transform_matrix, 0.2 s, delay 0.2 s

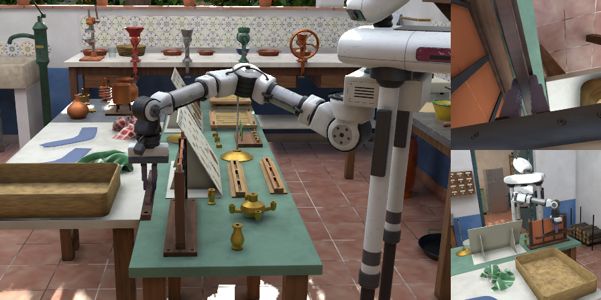R 725 316 141, 0 -1 -100, 86 51 0, 13. Base. Camera -144 1582 690, 43 -86 -28, -89 -45 1
matrix: -0.507 0.862 0.001 0.725 0.862 0.507 -0.006 0.316 -0.006 -0.002 -1.000 0.141; gripper: 0.013
base: 0.000 0.000 0.000

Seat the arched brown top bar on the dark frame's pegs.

matrix: -0.498 0.867 0.001 0.725 0.867 0.498 -0.007 0.316 -0.007 -0.002 -1.000 0.238; gripper: 0.000
